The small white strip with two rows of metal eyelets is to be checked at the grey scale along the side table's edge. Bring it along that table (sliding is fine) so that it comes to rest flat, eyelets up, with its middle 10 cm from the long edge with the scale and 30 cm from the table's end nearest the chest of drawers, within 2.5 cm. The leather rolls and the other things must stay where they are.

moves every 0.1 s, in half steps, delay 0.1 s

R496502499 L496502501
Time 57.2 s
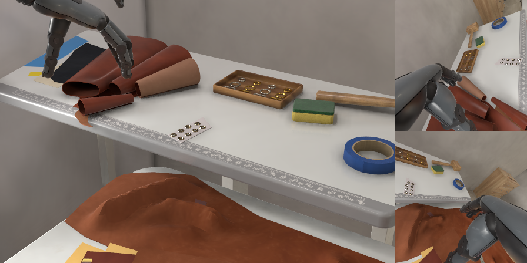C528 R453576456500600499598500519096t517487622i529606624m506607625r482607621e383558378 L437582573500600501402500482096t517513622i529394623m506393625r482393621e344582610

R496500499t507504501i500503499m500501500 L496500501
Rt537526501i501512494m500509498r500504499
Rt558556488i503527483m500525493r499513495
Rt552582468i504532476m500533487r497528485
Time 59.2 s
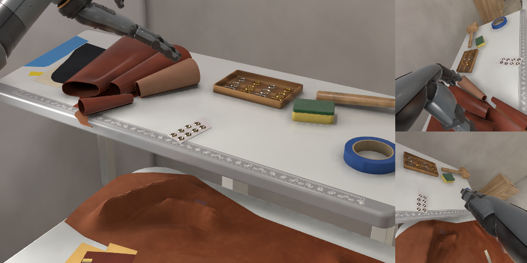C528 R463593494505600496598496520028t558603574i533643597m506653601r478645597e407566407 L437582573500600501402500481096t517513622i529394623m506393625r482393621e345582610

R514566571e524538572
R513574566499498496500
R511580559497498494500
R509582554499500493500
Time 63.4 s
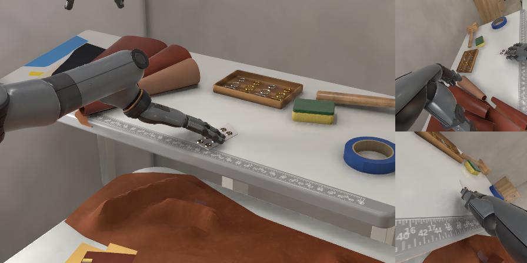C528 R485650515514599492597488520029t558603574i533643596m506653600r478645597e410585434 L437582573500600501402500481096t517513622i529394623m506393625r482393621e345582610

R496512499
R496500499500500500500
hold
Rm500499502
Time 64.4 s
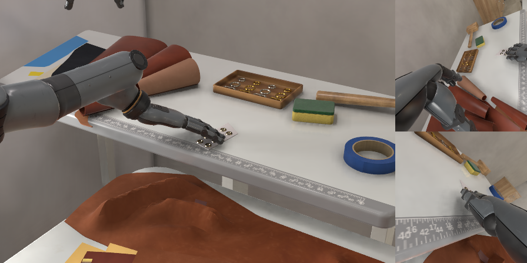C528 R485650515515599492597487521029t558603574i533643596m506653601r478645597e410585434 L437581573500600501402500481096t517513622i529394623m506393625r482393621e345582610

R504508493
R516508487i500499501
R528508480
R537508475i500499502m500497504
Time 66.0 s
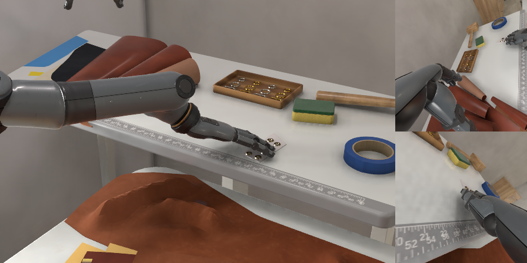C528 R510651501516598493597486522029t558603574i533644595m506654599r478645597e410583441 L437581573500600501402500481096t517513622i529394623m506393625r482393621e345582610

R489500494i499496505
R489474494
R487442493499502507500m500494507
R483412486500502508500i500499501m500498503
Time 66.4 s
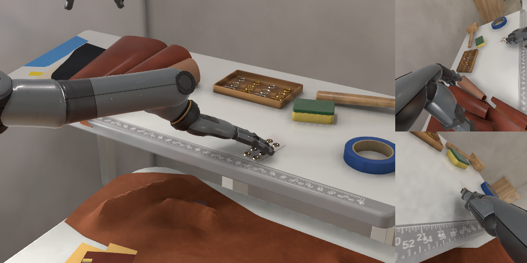C528 R509646500514599492597488521025t558603574i533640599m506649605r478645597e411581438 L437582573500600501402500482096t517513622i529394623m506393625r482393621e345582610

R473400482503502508500i500502498m500502498
R465402473504502510500i500503497m500504496
R459410468504502513500
R459424465506500514500
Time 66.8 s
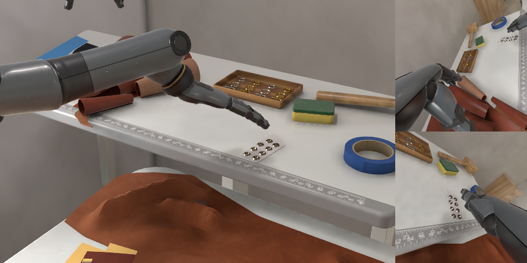C528 R503625495507600495598494520028t558603574i533643597m506652602r478645596e412573425 L437581573500600501402500481096t517513622i529394623m506393625r482393621e345582610

R459438468506500514500m500501499 L497502500
R463456472504502513500e496496484
R472470477504502510500e500504500
R482486487
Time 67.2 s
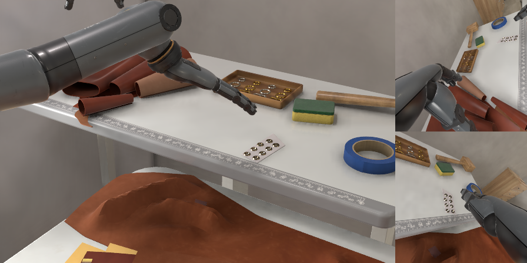C528 R496615489499600498598501519029t558603574i533643597m506653601r478645596e410571416 L437581573500600501402500481096t517513622i529394623m506393625r482393621e345582610

hold
R496502499500500503500
R497500500
hold
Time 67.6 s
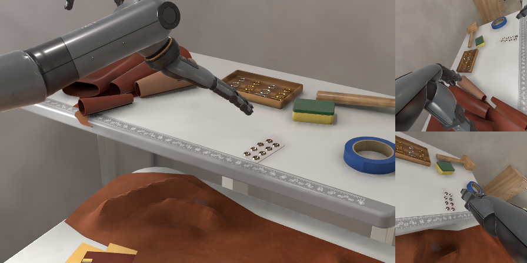C528 R495614488497600499598503519029t558603574i533643597m506653601r478645596e410570416 L437582573500600501402500481096t517513622i529394623m506393625r482393621e344582610

hold
hold
hold
hold
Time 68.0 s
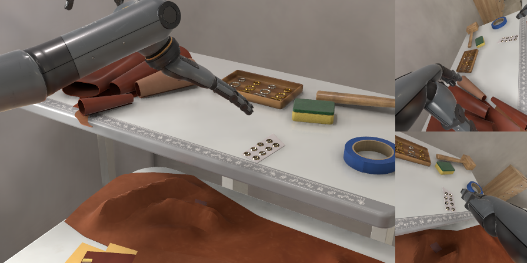C528 R495614488497600499598503519029t558603574i533643597m506653601r478645596e410570416 L437582573500600501402500481096t517513622i529394623m506393625r482393621e344582610

hold
hold
hold
hold
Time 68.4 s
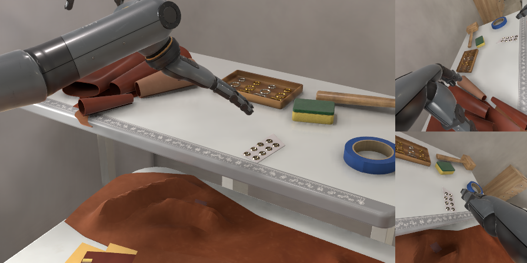C528 R495614488497600499598503519029t558603574i533643597m506653601r478645596e410570416 L437582573500600501402500481096t517513622i529394623m506393625r482393621e344582610

done
